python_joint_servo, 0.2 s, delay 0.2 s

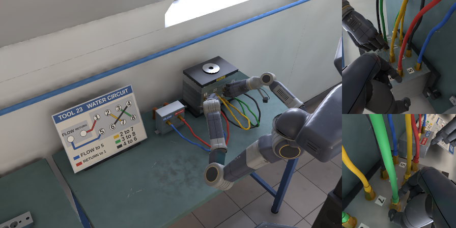R joints -4 31 0 77 35 -59 -114, 662 -82 119, 84 -7 -54, 0 99 -12, 12, tips 16 28 124, 15 66 125, 7 44 69, -10 41 61, -22 40 56. L joints 45 45 -69 91 54 -49 -85, 615 121 148, 81 7 -58, 0 99 12, 18, tips 15 -23 124, 16 -70 126, 6 -43 74, -10 -40 66, -22 -39 60. Torso joints 656. Base. Camera -332 969 1220, 61 -42 -67, -57 -82 0
right.servo_j([-0.076, 0.534, 0.004, 1.347, 0.615, -1.021, -1.995])
right.gripper.move(0.012)
right.move_thumb(0.016, 0.028, 0.124)
right.move_index(0.015, 0.066, 0.125)
right.move_middle(0.007, 0.044, 0.069)
right.move_ring(-0.010, 0.041, 0.061)
right.move_little(-0.022, 0.040, 0.056)
left.servo_j([0.791, 0.788, -1.198, 1.591, 0.941, -0.854, -1.483])
left.gripper.move(0.018)
left.move_thumb(0.015, -0.023, 0.124)
left.move_index(0.016, -0.070, 0.126)
left.move_middle(0.006, -0.043, 0.074)
left.move_ring(-0.010, -0.040, 0.066)
left.move_little(-0.022, -0.039, 0.060)
torso.move(0.656)
base.move(0.000, 0.000, 0.000)

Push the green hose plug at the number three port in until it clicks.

right.servo_j([-0.081, 0.505, -0.002, 1.405, 0.586, -1.077, -1.936])
right.move_thumb(0.015, 0.028, 0.124)
right.move_middle(0.006, 0.042, 0.073)
right.move_ring(-0.010, 0.041, 0.064)
right.move_little(-0.022, 0.040, 0.058)
left.servo_j([0.791, 0.788, -1.198, 1.589, 0.941, -0.854, -1.483])
left.move_thumb(0.015, -0.024, 0.124)
left.move_index(0.016, -0.070, 0.125)
left.move_middle(0.006, -0.044, 0.074)
left.move_little(-0.021, -0.039, 0.060)
